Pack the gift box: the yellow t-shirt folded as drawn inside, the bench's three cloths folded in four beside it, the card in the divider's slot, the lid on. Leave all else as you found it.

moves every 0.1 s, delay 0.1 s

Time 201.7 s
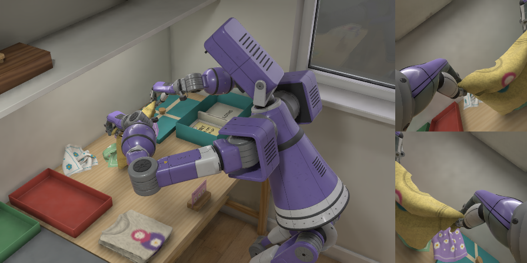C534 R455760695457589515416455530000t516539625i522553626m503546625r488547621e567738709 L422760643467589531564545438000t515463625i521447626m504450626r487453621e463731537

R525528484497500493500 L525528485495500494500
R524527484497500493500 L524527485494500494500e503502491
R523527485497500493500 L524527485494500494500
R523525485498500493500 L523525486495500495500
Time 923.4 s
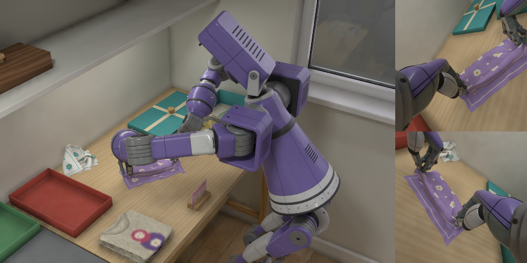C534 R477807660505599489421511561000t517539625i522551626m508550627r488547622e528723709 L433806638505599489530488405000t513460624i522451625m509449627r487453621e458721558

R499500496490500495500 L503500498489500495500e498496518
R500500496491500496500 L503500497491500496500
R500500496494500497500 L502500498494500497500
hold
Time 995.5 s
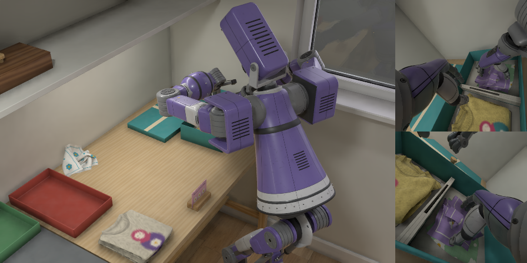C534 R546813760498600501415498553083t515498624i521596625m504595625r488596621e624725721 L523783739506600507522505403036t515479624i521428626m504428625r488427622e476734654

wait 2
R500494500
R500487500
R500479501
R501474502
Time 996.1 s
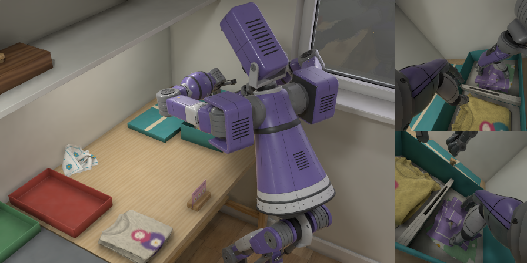C534 R546811760498600501415498553083t515498624i521596625m504595625r488596621e625724721 L523783739506600507522505403036t515479624i521428626m504428625r488427622e476734654

R501471503
R501472504
R502472507e506485498
R503472510500500501500e506487498
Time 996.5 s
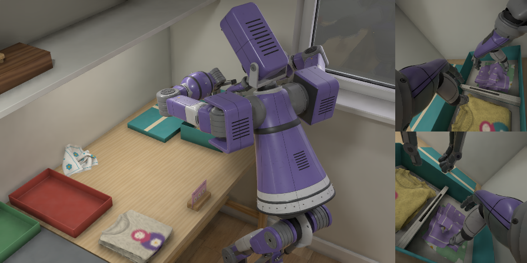C534 R546801761498600501415498553083t515498624i521596625m504596625r488596621e628719720 L523783739506600507522505403036t515479624i521428626m504428625r488427622e476734654

R504472513e505488498
R504475514
R503480512501500500500
R502487508
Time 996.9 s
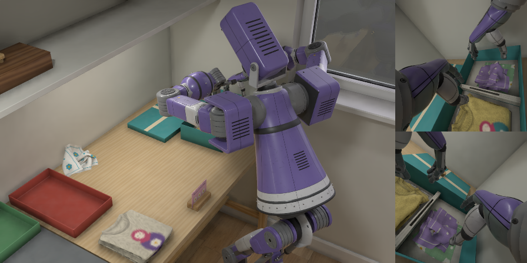C534 R547788766497600501415497553083t515498624i521596625m504596625r488596621e630714719 L523783739506600507522505403036t515479624i521428626m504428625r488427622e476734654

R501493504
hold
hold
hold
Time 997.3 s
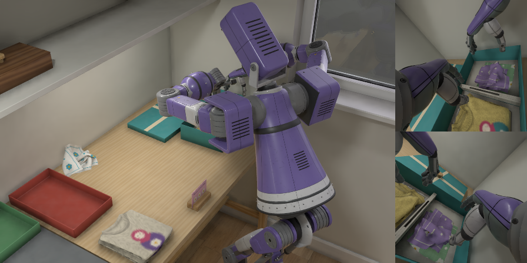C534 R548784768497600502415497553083t515498624i521596625m504596625r488596621e630713719 L523783739506600507522505403036t515479624i521428626m504428625r488427622e476734654

R501500501t500507500i500494500m500494500r500494500 L505502503t500503500i500497500m500497500r500497500
R502500502t500512500i500489500m500489500r500488500 L511505507500499499500
R504499503t500513500i500488500m500488500r500487500 L518509512500498499500
R504498504t500503500i500499500m500497500r500494500 L521511515500497498500
R504497504t500509500i500495500m500498500r500495500 L523514515499497498500
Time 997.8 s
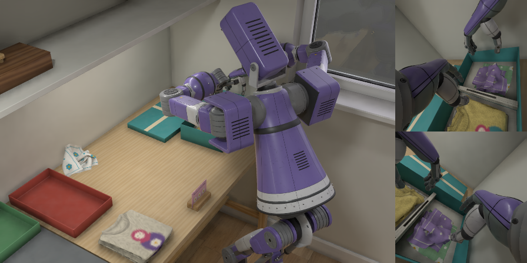C534 R549784769497600502415497553062t515508624i521586625m504586625r488585621e631713719 L527785742507600507524505403042t515481624i521425626m504425625r487424622e480735657

R504498503t500501500i500497500m500498500r500498500 L522516514499497498500e525506514
R503498502t500504500i500495500m500495500r500497500 L521518513500495499500
R502497502i500499500m500499500 L520519513501494500500
R502496502t501514498i500493499m500497499 L519522512501493500500
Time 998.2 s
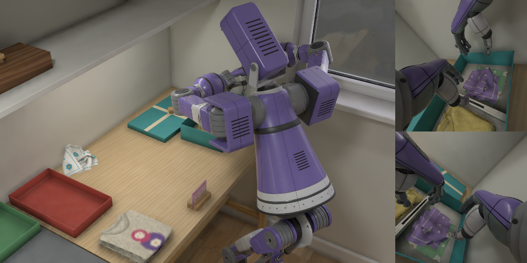C534 R550784770497600502415497553055t515513624i521582625m504583625r488582621e632713719 L535791747509599505528503404042t515482624i521425626m504425625r487424622e490738663

R502497501t500501500i500498500m500498500 L516525511500492500500
Rt500505500i500496500m500496500 L511527507500492501500
R501499500t499494501i500502501m500499501 L506527503500493501500
Ri500501500 L503523501500495501500
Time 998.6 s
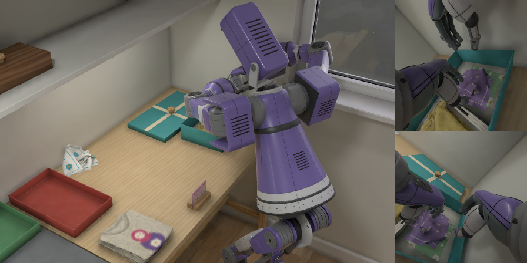C534 R551782771497600502415497553045t515518624i521578625m504579625r488580621e632713719 L542802752508599506539503408042t515482624i521425626m504425625r487424622e503744666

R500500500m500501500 L501516501500497501500
Rt500498500 L500508500
hold
hold
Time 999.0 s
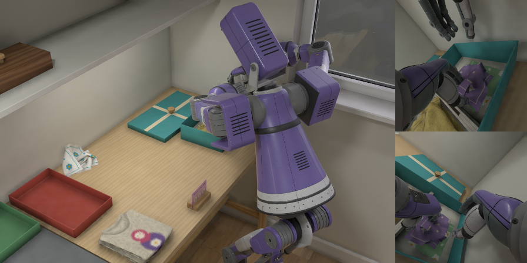C534 R551782771497600502415497553049t515515624i521579625m504579625r488580621e632713719 L543809753507600507544503410042t515482624i521425626m504425625r487424622e507747666

L500500500
hold
L500502500
L500504500
L500507500e502500500
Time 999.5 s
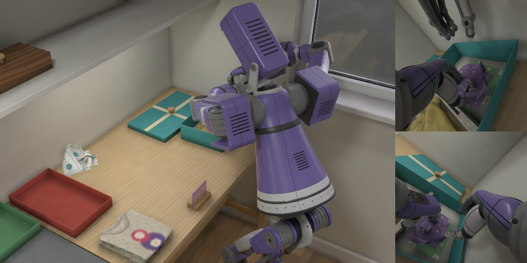C534 R551782771497600502415497553050t515514624i521579625m504580625r488580621e632713719 L543810752506600507544503410042t515482624i521425626m504425625r487424622e507748666

L500508500
L500507500
L500505499
hold
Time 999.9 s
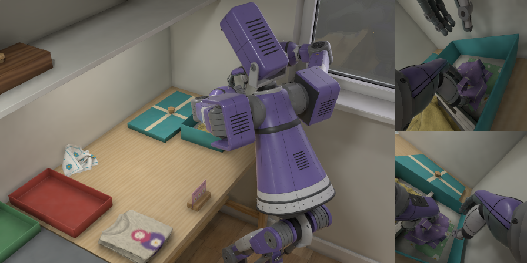C534 R551782771497600502415497553050t515514624i521579625m504580625r488580621e632713719 L543813752506600507544503410042t515482624i521425626m504425625r487424622e508748666

hold
Lt500496500i500504500m500502500r500503500
Lt500494500i500506500m500505500r500505500
Li500506500r500505500
Lt500496500i500506500m500505500r500505500
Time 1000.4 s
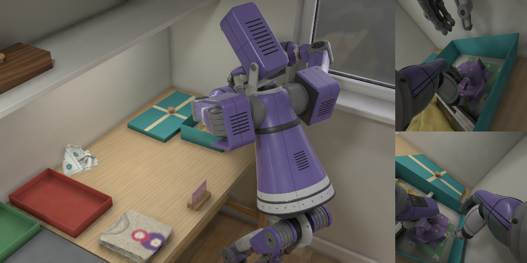C534 R551782771497600502415497553050t515514624i521579625m504580625r488580621e632713719 L543813752506600507544503410034t515478624i521429626m504428625r487428622e508749666

Lt500496500i500506500m500505500r500505500
Lt500496500i500506500m500505500r500505500
Lt500496500i500507500m500505500r500505500
L500501500t500496500i500507499m500505500r500505500
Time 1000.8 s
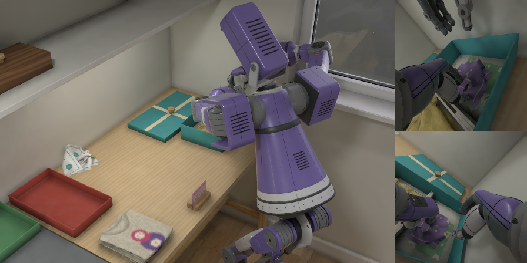C534 R551782771497600502415497553050t515514624i521579625m504580625r488580621e632713719 L543813752506600507544503410023t515473624i521436626m504434625r488434622e508749666

Lt500496500i500507499m500505500r500505500
Lt500496500i500506500m500505500r500505500
Lt500495500i500505500m500505500r500505500
Lt500495500i500506500m500505500r500505500
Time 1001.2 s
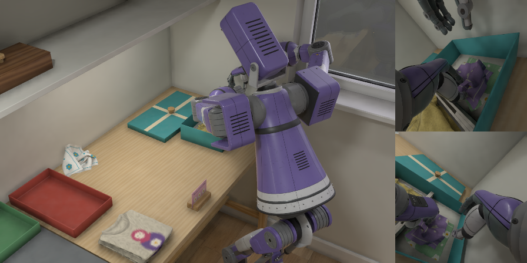C534 R551782771497600502415497553050t515514624i521579625m504580625r488580621e632713719 L543813752506600507544503410014t515469624i521442626m504440625r488440622e508749666

Lt500495500i500507499m500505500r500505500
Lt500494500i500507499m500505500r500506500
Lt500494500i500507499m500505500r500506500
Lt500493499m500505500r500506500
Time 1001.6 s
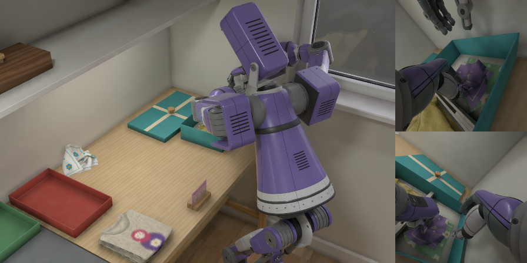C534 R551782771497600502415497553050t515514624i521579625m504580625r488580621e632713719 L543813752506600507544503410004t515465625i521447626m504446626r487447622e508749666

L500500500t500496499i499504499m500506500r500505500
Lt501489497i499506498m500502499
Lt502476492i498512495m501505497
Lt504465485i498519491m501508494
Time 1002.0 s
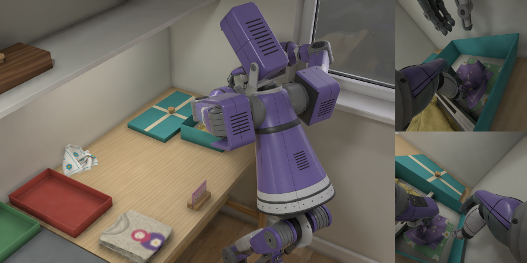C534 R551782771497600502415497553050t515514624i521579625m504580625r488580621e632713719 L543813752506600507544503410001t515465626i521449626m504449626r487453622e508749666

Lt505462482i498522490m501510494
hold
hold
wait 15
L500498500500502500500
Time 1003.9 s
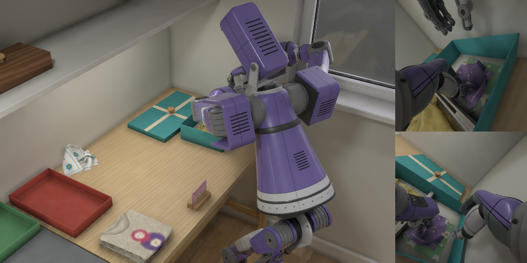C534 R551782771497600502415497553050t515514624i521579625m504580625r488580621e632713719 L543813752506600507544503410000t515463625i521449626m505449626r487453622e508749666

L499496500501503499500
L498493501501506498500
L498491501501508498500
L499490501501508498500
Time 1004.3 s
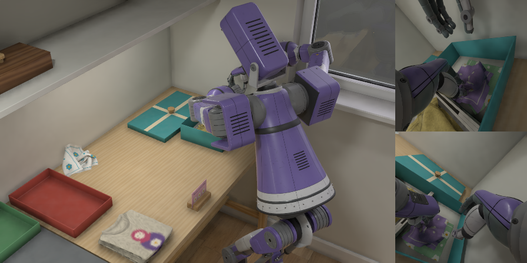C534 R551782771497600502415497553050t515514624i521579625m504580625r488580621e632713719 L543811753508599507538504408000t515463625i521449626m505449626r487453622e506748665

L499490500501508498500
L499492500500506498500
L498494501500504498500
hold
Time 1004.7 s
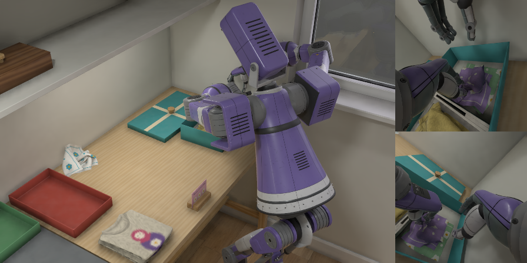C534 R551782771497600502415497553050t515514624i521579625m504580625r488580621e632713719 L542807753512599507529503404000t515463625i521449626m505449626r487453622e501747664

hold
hold
hold
R502504499 L500501500500503500500
R504510497 L500501500500505499500
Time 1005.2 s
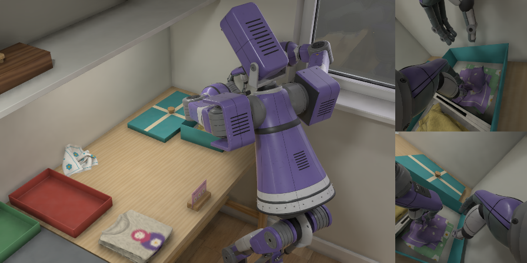C534 R551782771497600502415497553050t515514624i521579625m504580625r488580621e632713719 L542806753513599507527503404000t515463625i521449626m505449626r487453622e500746664

R506517496500501500500 L500501500500507499500
R506521495 L500502500501509498500
R506523495500501500500 L500502500501510498500
R505525496e500507500 L500503499500509498500
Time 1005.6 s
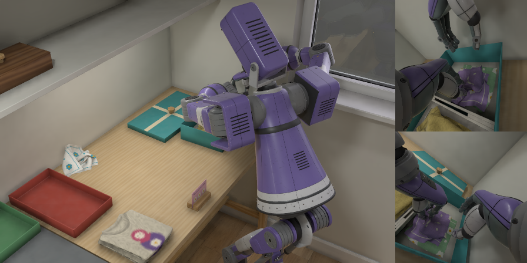C534 R553788770497600502416497554050t515514624i521579625m504580625r488580621e634715718 L542807753515599506518503402000t515463625i521449626m505449626r487453622e498747663

R503524498e497506501 L500503500500505499500
R502524498e495508502 L500504500e500498501
R502525498e496510501 L501504500
R501525499e495511501 L501503501
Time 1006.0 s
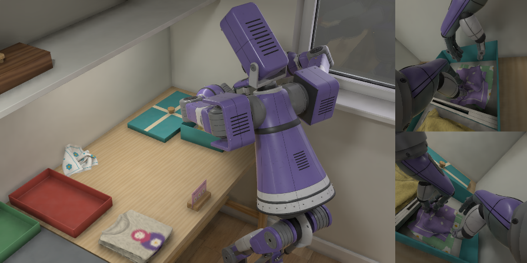C534 R555800768497600502416497554050t515514624i521579625m504580625r488580621e633719719 L543809753517598505510504401000t515463625i521449626m505449626r487453622e497747663

R500525499e493512502 L501505500
R500524500e492511502 L500505500
R500519500 L500504500
R500512500 L500502500
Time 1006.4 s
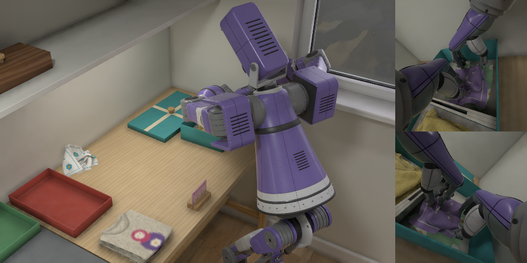C534 R555809768497600502416497554050t515514624i521579625m504580625r488580621e630723719 L543810753517598505510503401000t515463625i521449626m505449626r487453622e498747663

R500506499 L500501500
hold
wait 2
Rt500505500i500495500m500495500r500495500
R499500499
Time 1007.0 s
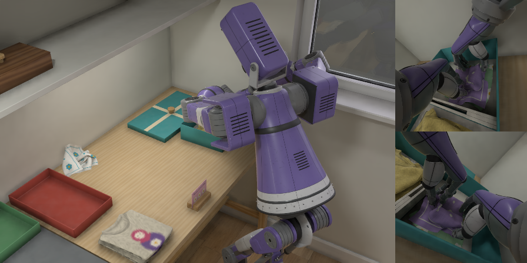C534 R555812768497600502416497554050t515514624i521579625m504580625r488580621e629725719 L543811753517598505510504401000t515463625i521449626m505449626r487453622e498747663

R499501498t500505500i500495500m500495500r500495500
R499501498t500504500i500495500m500495500r500495500
R499501498t500504500i500495500m500495500r500495500
R499501497t500504500i500495500m500495500r500495500
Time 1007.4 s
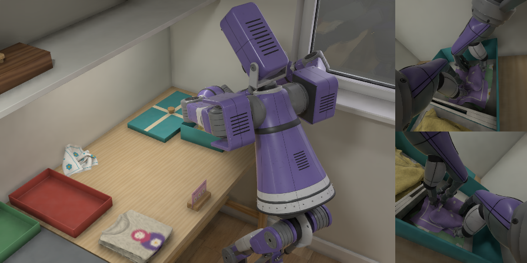C534 R555812767497600502416497554040t515519625i521574625m504574625r488575621e629725719 L543811753517598505510504401000t515463625i521449626m505449626r487453622e498747663

Rt500504500i500495500m500495500r500495500
R500500499t500505500i500495500m500495500r500495500
Rt500505500i500495500m500495500r500495500
Rt500505500i500495500m500495500r500495500
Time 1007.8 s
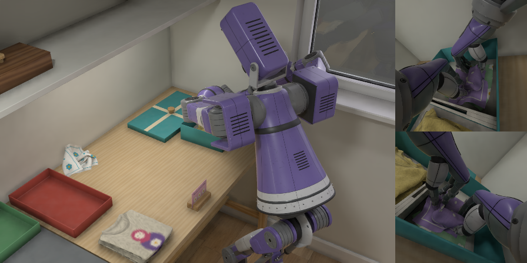C534 R554813766497600502416497554027t515525625i521566625m504567625r488568621e629725719 L543811753517598505510504401000t515463625i521449626m505449626r487453622e498747663

Rt500505500i500495500m500495500r500495500
Rt500505500i500495500m500495500r500495500
Rt500505500i500495500m500495500r500495500
Rt500505500i500495500m500495500r500495500
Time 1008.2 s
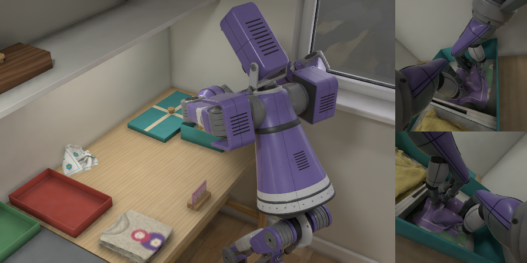C534 R555813766497600502416497554015t515531625i521560626m504561625r488561621e629725719 L543811753517598505510504401000t515463625i521449626m505449626r487453622e498747663

Rt500505500i500494500m500495500r500495500
Rt500505500i500494500m500495500r500495500
Rt500506500i500494500m500494500r500495500
Rt500506500i500494499m500494500r500495500
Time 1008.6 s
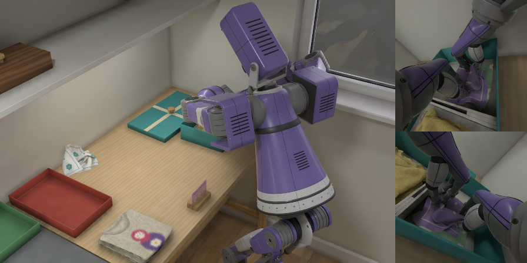C534 R555813766497600502416497554004t515536625i521555626m504555626r488556622e629725719 L543811753517598505510504401000t515463625i521449626m505449626r487453622e498747663

Rt500507499i500494498m500494499r500495500
Ri499496499m500498499r500495500
Rt501518494i498489496m501494497
Rt503530488i498482493m501491495
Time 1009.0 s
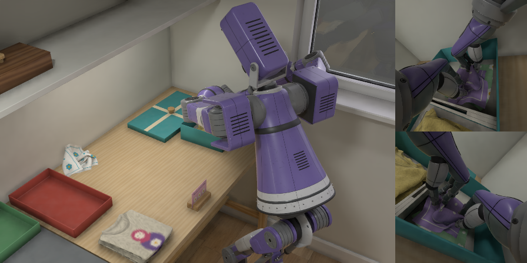C534 R555813766497600502416497554000t515537626i522552626m504551627r488550622e629725719 L543811753517598505510504401000t515463625i521449626m505449626r487453622e498747663

Rt505537481i498477489m501488493
hold
Rt506537482
hold
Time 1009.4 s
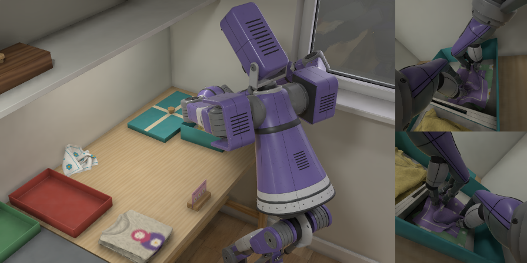C534 R555812766497600502416497554000t514538625i520552626m503551626r488547622e629725719 L543811753517598505510504401000t515463625i521449626m505449626r487453622e498747663

hold
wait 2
R499495501500501501500 L500497500
R497490503 L499493500500500501500
R495483506500500501500 L498487501500500502500
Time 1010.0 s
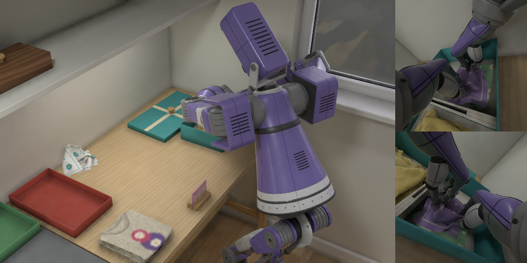C534 R555813766497600502416497554000t515539625i521553626m503552626r488547622e629725719 L543811753517598505510504401000t515463625i521449626m505449626r487453622e498747663

R493479507 L497483501499500503500
R492477507 L496481502
R491477507501500501500 L494480503500500502500
R490478507 L493480504500500501500
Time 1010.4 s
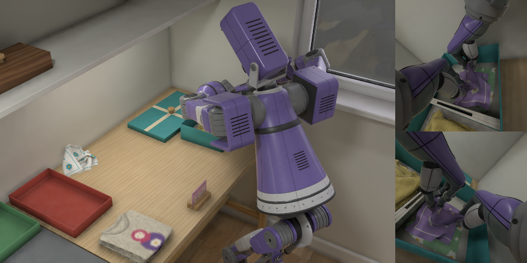C534 R552804769496600502416496554000t515539625i521553626m503552626r488547622e629722720 L542804753514599505510503401000t515463625i521449626m505449626r487453622e497744664

R490478507e492489503 L492478505
R489478506 L491477506
R490478506 L489478506
R493483505 L491483506
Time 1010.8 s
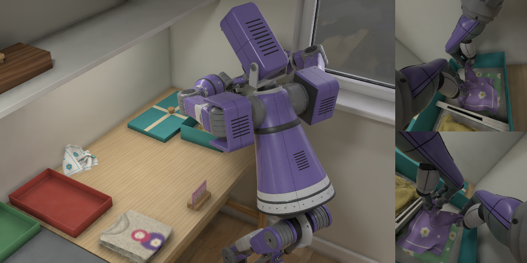C534 R547795772495600503416494554000t515539625i521553626m503552626r488547622e627718720 L538795755513599505510503401000t515463625i521449626m505449626r487453622e495739665

R495489504 L494489504
R497494502 L497494502
hold
hold
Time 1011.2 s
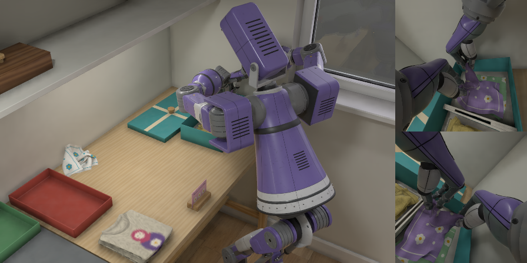C534 R545790773495600503416494554000t515539625i521553626m503552626r488547622e626716721 L536790757513599505510503401000t515463625i521449626m505449626r487453622e494736665

hold
R499495502 L498492501500499501500e499492501
R498487503 L496483501500498502500e498486502
R497477504 L495472500500497503500
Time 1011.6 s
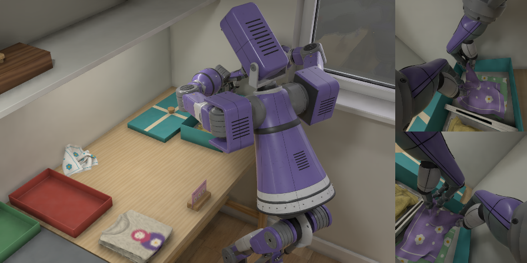C534 R545789773495600503416495554000t515539625i521553626m503552626r488547622e626716721 L535789757513599505511503401000t515463625i521449626m505449626r487453622e494736665

R498472504 L496466498499496504500
R500467503 L497461497499496504500
R502466500 L500461496499497503500
R505464496 L503463493
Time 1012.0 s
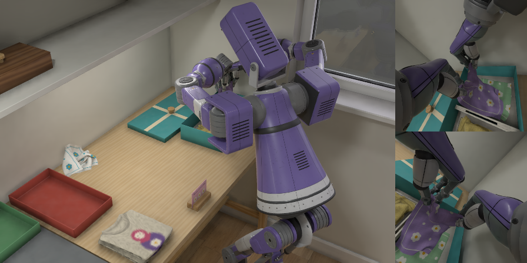C534 R544778775495600503416494554000t515539625i521553626m503552626r488547622e626712720 L533775757507600505516504401000t515463625i521448626m505449625r487453622e493728666

R508463493e512482494 L507463491e497477500
R507462493e511481494 L506462491e498486500
R504462494e506483494 L504462494e499478499
R500463497 L499463497
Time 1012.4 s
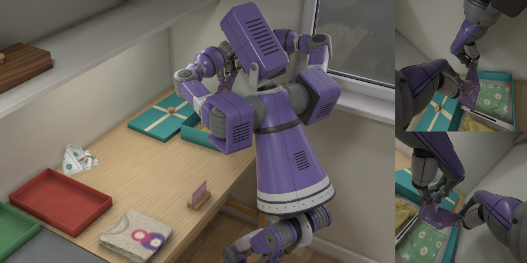C534 R546763772495600503416494554000t515539625i521553626m503552626r488547622e631705718 L535759754506600505517504402000t515463625i521448626m505449625r487453622e492720666

R496463500 L495463499
R494471502 L493471500
R494481502 L494481501
R497491502 L497491501
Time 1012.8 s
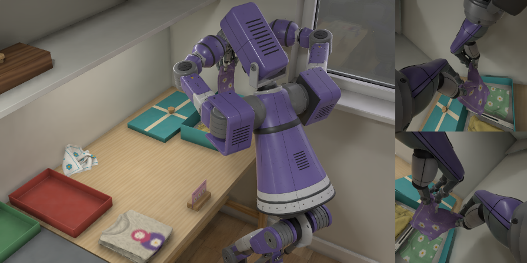C534 R545747772495600503416494554000t515539625i521553626m503552626r488547622e630700717 L533744753506600505517503402000t515463625i521448626m505449625r487453622e492711666

hold
hold
hold
hold
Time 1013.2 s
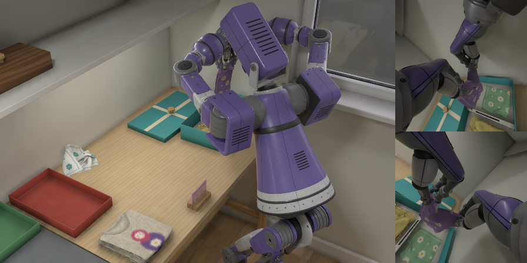C534 R544746772495600503416495554000t515539625i521553626m503552626r488547622e629699717 L533743753506600504517503402000t515463625i521448626m505449625r487453622e492710666

hold
hold
hold
hold
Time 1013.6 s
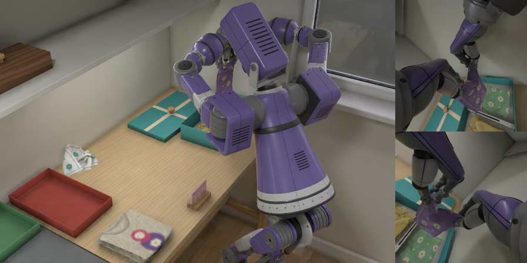C534 R544746772495600503416494554000t515539625i521553626m503552626r488547622e629699717 L533743753506600504517503402000t515463625i521448626m505449625r487453622e492710666

hold
hold
hold
hold
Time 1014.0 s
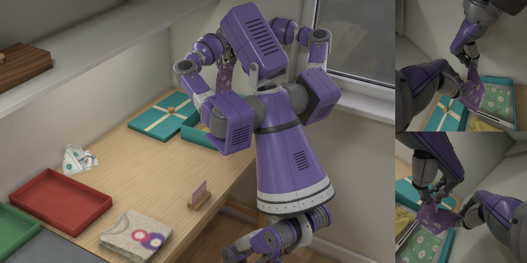C534 R544746772495600503416494554000t515539625i521553626m503552626r488547622e629699717 L533743753506600504517503402000t515463625i521448626m505449625r487453622e492710666

hold
hold
hold
hold
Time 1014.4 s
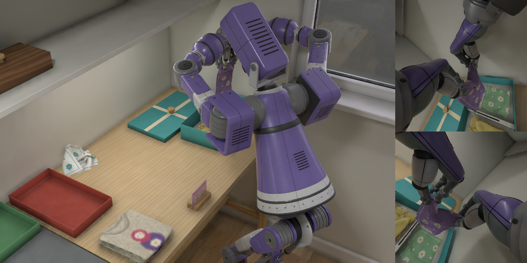C534 R544746772495600503416494554000t515539625i521553626m503552626r488547622e629699717 L533743753506600504517503402000t515463625i521448626m505449625r487453622e492710666

hold
hold
hold
hold
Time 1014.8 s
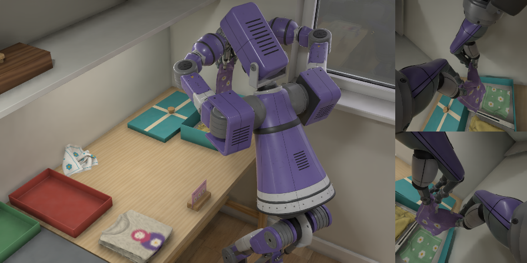C534 R544746772495600503416494554000t515539625i521553626m503552626r488547622e629699717 L533743753506600504517503402000t515463625i521448626m505449625r487453622e492710666

hold
R494496496 L493499495
R486491490 L485496489
R478487484e488488500 L477494483
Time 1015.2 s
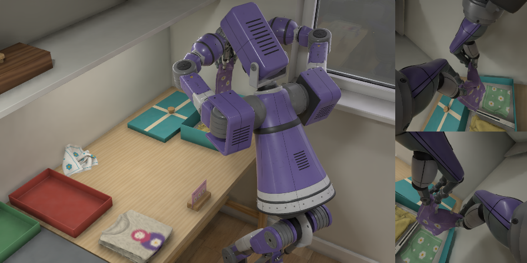C534 R543744771495600503416494554000t515539625i521553626m503552626r488547622e629699717 L532742752506600504517503402000t515463625i521448626m505449625r487453622e491710665

R472486479e484483499 L472494478
R469490475 L468496474500500501500
R468495473500499500500 L467499473500499501500e466499474
R468499472 L467501471
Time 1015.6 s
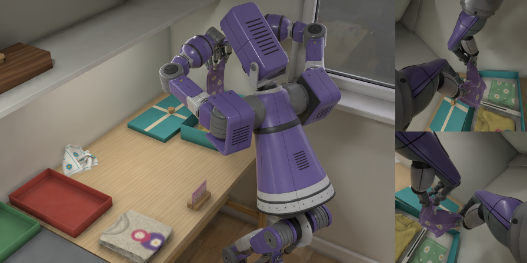C534 R533740763495600503416495554000t515539625i521553626m503552626r488547622e623693717 L521740744505600505517504402000t515463625i521448626m505449625r487453622e479710658

R467500471499498501500 L467500470499499501500
R467500470 L466500469499499501500
R467501469500499501500e477490498 L466501469499498501500
R467500468500498501500e476489497 L466501468
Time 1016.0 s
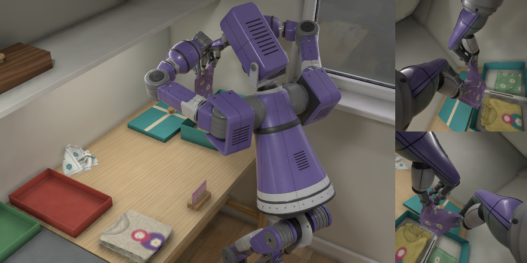C534 R518740749495600502415494553000t515539625i521553626m503552626r488547622e615691717 L506740730504600506519505402000t515463625i521448626m505449625r487453622e466711646

R467500468e474489496 L466500467500499501500
R467501468e474492496 L466500468500499501500
R467501468500498501500e472492495 L466501468499498501500
R468501469m502488494e472493494 L467501469499498501500
